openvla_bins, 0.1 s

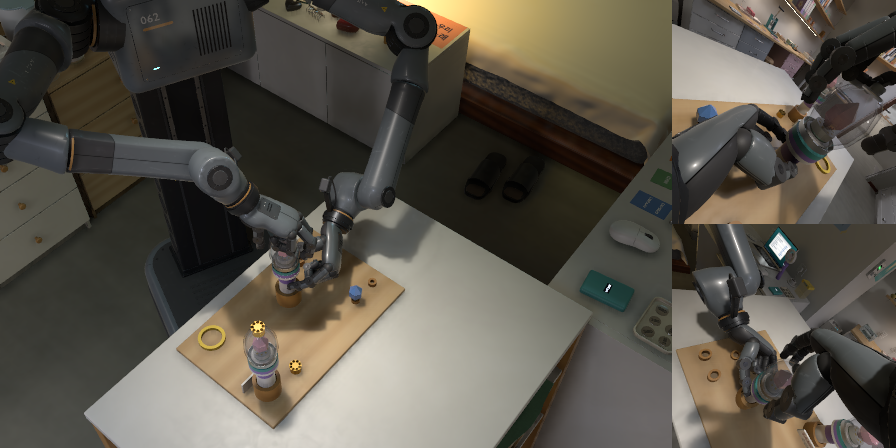R -99 41 1422, 0 66 75, 98 13 -12, 70, tips 17 3 124, 28 90 125, 6 90 125, -13 41 67. L -90 105 1498, -86 51 2, -45 -78 43, 14, tips 17 -25 123, 25 -67 124, 6 -45 63, -14 -43 57. Camera 1279, -1 -65 -76

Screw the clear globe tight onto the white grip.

128 129 128 129 114 111 186 128 128 128 128 128 128 128 128 128 128 128 128 128 128 128 128 128 128 0 128 128 128 128 128 128 128 128 128 128 128 128
